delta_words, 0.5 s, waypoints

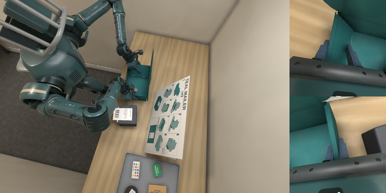R -22 844 358, 50 86 -5, -10 0 -99, 9. L 1 816 575, 51 86 -4, -9 1 -100, 47. Base. Camera 1655, 4 92 40, 100 -4 0

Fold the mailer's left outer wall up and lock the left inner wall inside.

R down 2 away 2 tipleft 1 close 3 L right 3 down 24 away 6 tipleft 1 close 5 B500500500
